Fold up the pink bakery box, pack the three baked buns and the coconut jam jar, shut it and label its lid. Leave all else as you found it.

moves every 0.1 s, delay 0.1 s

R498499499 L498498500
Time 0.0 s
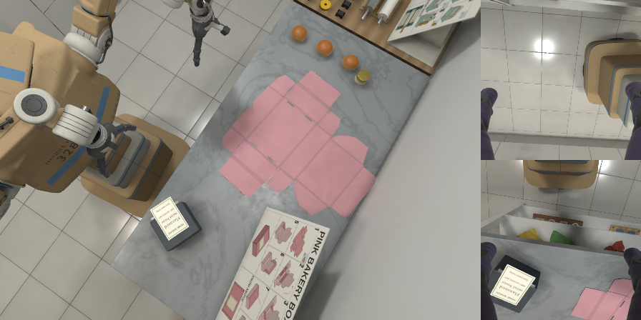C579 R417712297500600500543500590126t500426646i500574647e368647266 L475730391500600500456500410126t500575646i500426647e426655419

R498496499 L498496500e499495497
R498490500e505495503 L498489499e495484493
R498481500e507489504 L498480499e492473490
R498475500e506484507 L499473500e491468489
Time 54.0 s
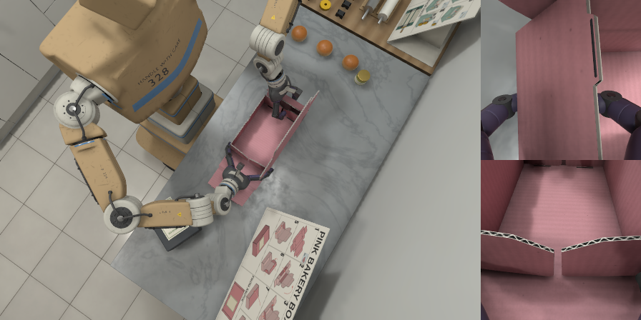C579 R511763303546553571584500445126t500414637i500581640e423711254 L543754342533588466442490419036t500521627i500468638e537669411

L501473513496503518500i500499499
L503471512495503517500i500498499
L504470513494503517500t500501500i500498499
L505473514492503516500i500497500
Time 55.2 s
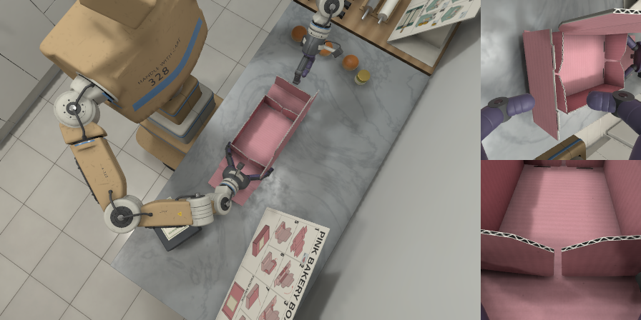C579 R511764303546553571584501446126t500414637i500581640e423711254 L549729358479578441454439436047t500532630i500468631e541673452

hold
L499500501t500496500i500505500
L501503506498499501500
L504508513496498503500i500505500
L506516519494498504500t500494500i500505500
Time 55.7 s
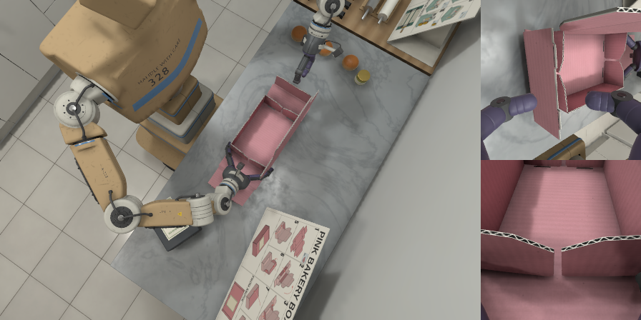C579 R511764303546553571584501446126t500414637i500581640e423711254 L549730359478577440455438436041t500529630i500471631e541674453

L507523521493499505500t500497499i500503499
L506528516493499505500t500492497i500512495
L503531510494499504500t500499499i500504498
L497530500496499503500t500493497i500513495
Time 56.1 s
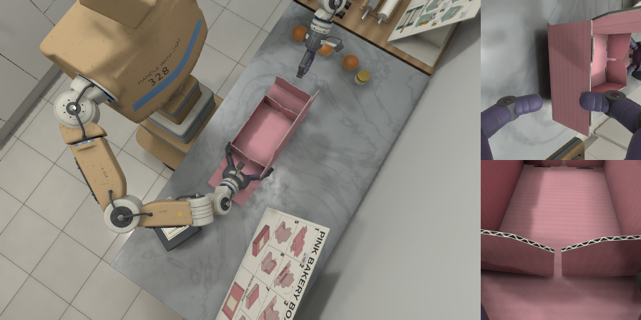C579 R511764303546553571584501446126t500414637i500581640e423711254 L553739366475570433460429441030t500524629i500478629e540682462

L492526491496500502500t500502502i500496503
L486517482496500502500t500502502
L482507476495500503500
L480498472495499503500
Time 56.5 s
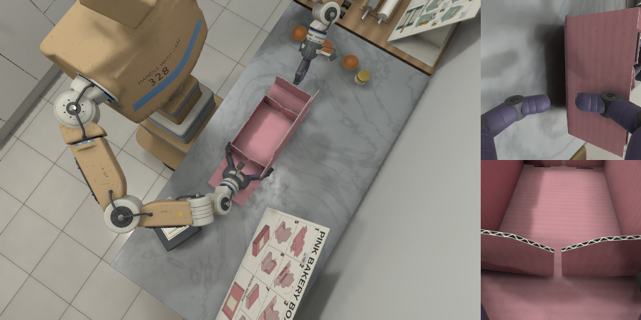C579 R511764303546553571584501446126t500414637i500581640e423711254 L550750363472565429463425445025t500522629i500481629e541689461

L480494471494499503500e506505485
L480494473494500504500
L482496476494500504500
L483499479
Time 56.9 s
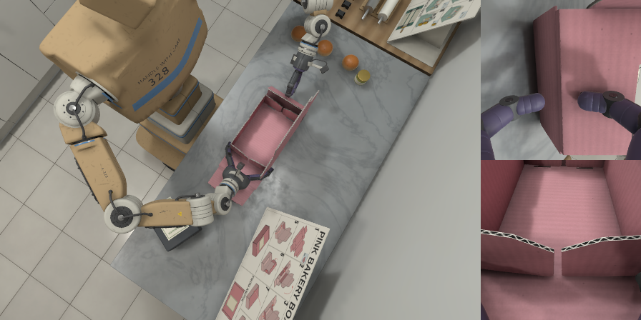C579 R511764303546553571584501446126t500414637i500581640e423710254 L542749351469558424468419451029t500523630i500478631e542692456

L485501481501499498500
L488504485508497491500t500500501
L492506491515496485500
L494508494519495481500
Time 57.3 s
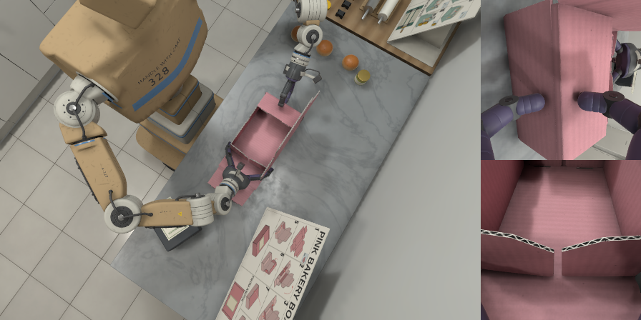C579 R511764303546553571584501445126t500413637i500581640e423710254 L537750344472560425466421449030t500523629i500477630e544692450

L495510494519495480500
L498510495519495479500
L501509497519496479500t500499500i500501500
L505508497518497478500t500496498i500505498
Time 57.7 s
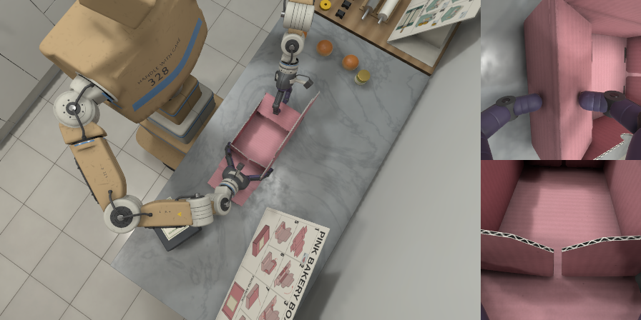C579 R511764303546553571584501445126t500413637i500581640e423711254 L536754342496582442452448429033t500524630i500475631e545683435

L507508498517497476500i500505498e485478441
L508507498515497475500e480482441
L509507498512497475500e477490443
L510507496503497477500t500497500e482501458
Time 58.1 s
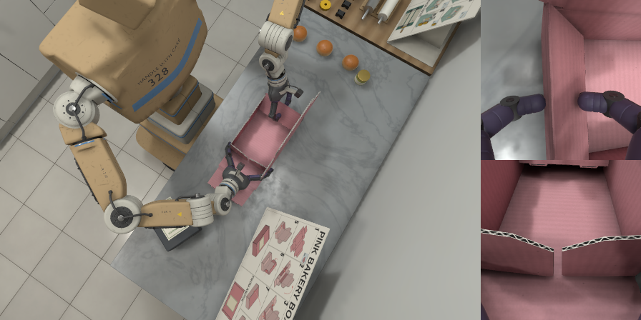C579 R511764303546553571584501445126t500414637i500581640e423711254 L539758341526589463444483419027t500523629i500479629e539674413

L510507496494497479500t500501502i500497502e489510473
L508505498491498484500e495513485
L504502500494500492500e498507493
hold
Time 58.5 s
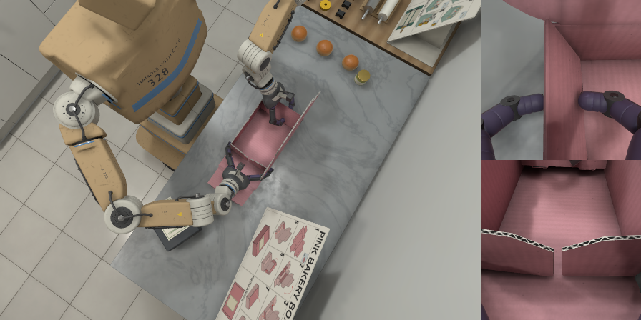C579 R511764303546553571584501445126t500414637i500581640e424711254 L544760338552577462445496417030t500525630i500478630e534676400

L500500502
hold
R499498501500500500500 L499499501
Lt500498500
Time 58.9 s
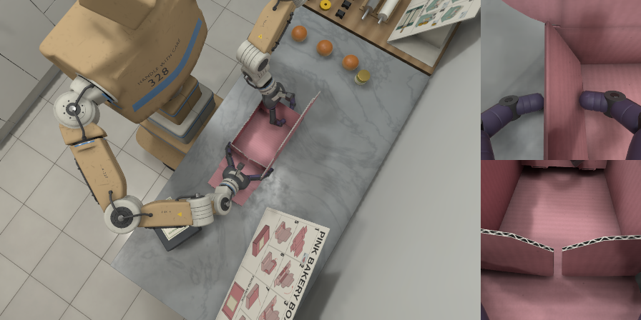C579 R511764303546553571584501445126t500414637i500581640e423711254 L544761338553575460444495417031t500525631i500477631e534676400

hold
L500499502t500498499
hold
Rt500514506i500476508 Li500503500
Rt500506503i500489504 Lt500499499i500505500
Rt500499500i500501500 L500500503499500499500i500505500
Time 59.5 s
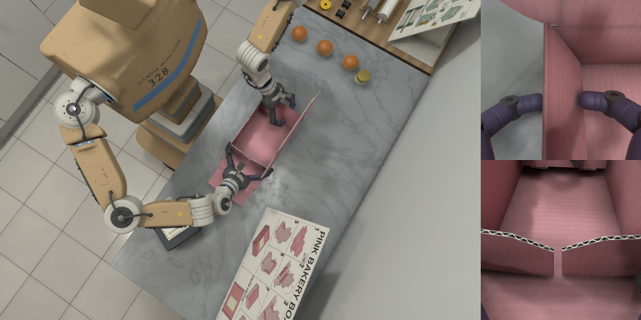C579 R511764303546553572584502445126t500413637i500581640e424711254 L544761338553575460444495417030t500525631i500478631e533676400

Rt500497498i500503498 L501500503i500505500
Rt500496497i500505498 L502500503499500499500t500496498i500504498
Rt500492493i500511494 L502501503499500499500t500490496i500511494
R500497502t500492494i500513494 L501501503499501499500t500486494i500517490
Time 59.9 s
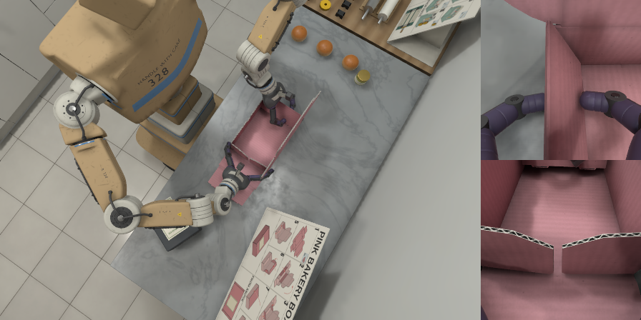C579 R511764303546553571584501445126t500409635i500586638e423711254 L545761339554574459444495417026t500525630i500482630e534676400

R499494502i500510495 L501501503498501499500t500486494i500517490
R498490501499501499500i500505497 L501501503498500499500t500486494i500518491
R498488500t500499499 L501500503499500499500t500488494i500515493
R498488500i500501499 L500500502t500488494i500515493
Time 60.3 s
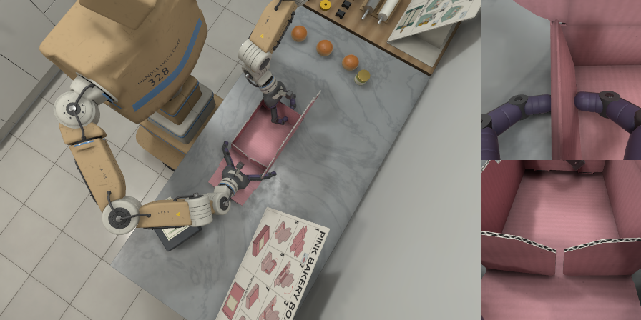C579 R511761303547553571583500445126t500402629i500598632e423710253 L546762339555572457443494418016t500520630i500487628e535677401

R498488501500501500500
R498488502 Lt500486493i500516492
R499491501
R500494501
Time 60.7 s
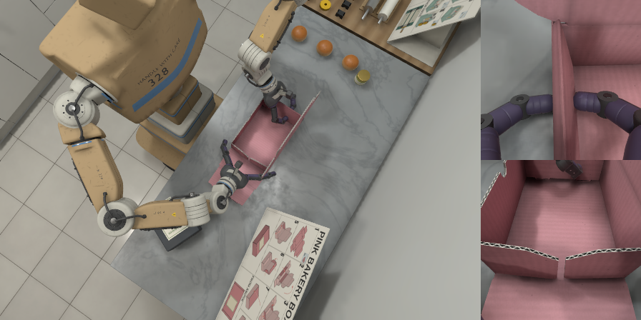C579 R510757303548553570583500444126t500402629i500598631e421709252 L546762339555572457443495418014t500518630i500487628e535677401

hold
R499498501
R499498501
hold
hold
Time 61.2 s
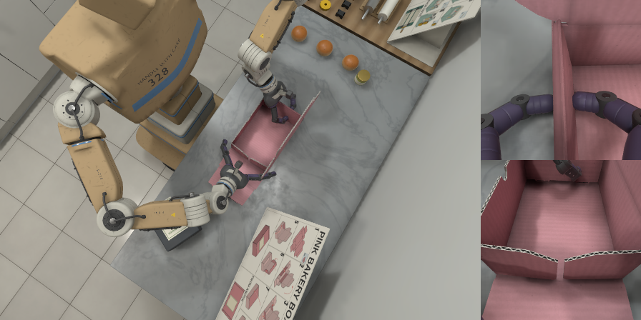C579 R510756302548553570583500444126t500402629i500598631e421708252 L546762339555572457443495418013t500517630i500488628e535677401

R499499501499501500500
Rt500508507i500491505 Lt500489493i500514494
Rt500501501i500498501 L499500501t500490494i500512496
R500499502t500500501 Lt500491494i500511497
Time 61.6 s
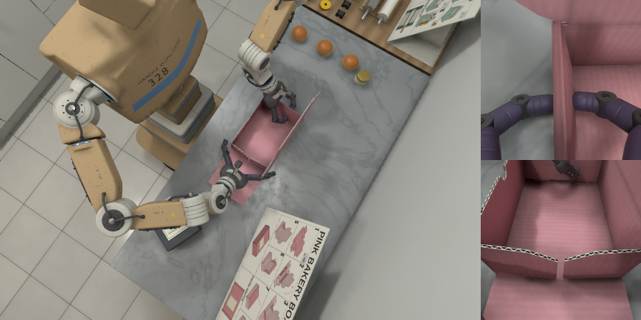C579 R510756302548554569582500443126t500406632i500594634e420708252 L546762339555572457443495418013t500517630i500488628e535677401

Rt500504504i500496503 L499501501i500510497
R500499502t500505504i500495503 L500502501t500492494i500509497
R500498502t500507505 Lt500492495
Ri500496502 L500503502
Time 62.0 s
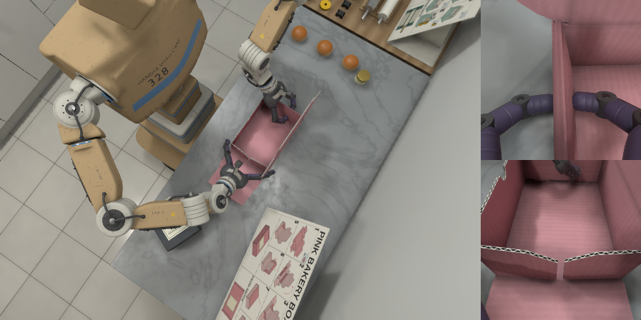C579 R510756302548553569582500443126t500409635i500591636e420708252 L546762339555572457443495418013t500517629i500488629e535677401

Rt500503502i500494504 L500504502t500493496i500508498
R500499502t500500501i500499501 L500505502
Rt500502501i500497502 L499507502
Rt500501500i500500501 L499509502
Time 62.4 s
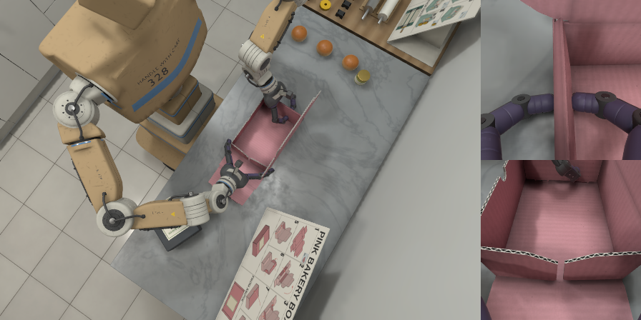C579 R511756303548553569582500443126t500412638i500587638e421708252 L546762339555572457443495418012t500516628i500488629e535678402

Ri500500501 L499510502t500493497i500509497
Ri500500499 L499510502t500494498i500510495
Ri500499500 Lt500495499i500511495
L499507501498500498500
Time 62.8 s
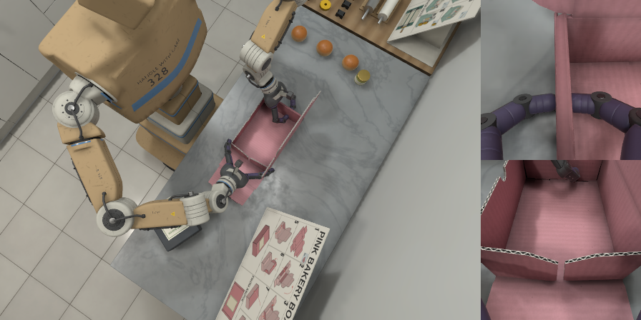C579 R511756303548553569582500443126t500413638i500587639e421708252 L546764340554574459443495418005t500512627i500490629e535678402

hold
Lt500496499
hold
hold
R499499500
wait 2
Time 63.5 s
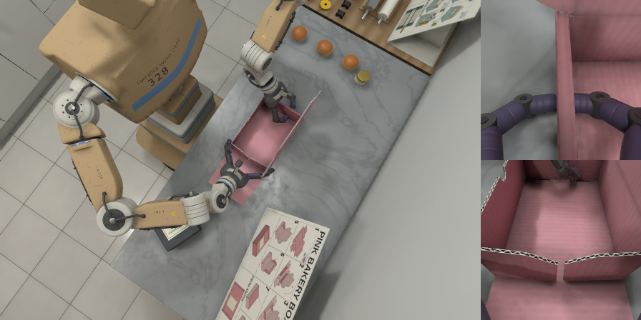C579 R511756303548553569582500443126t500413638i500587638e421708252 L546764340553573458443494418005t500512628i500490629e536678402

hold
L499509500
L499511500
L499513500
Rt500499500i500497502 L499515500
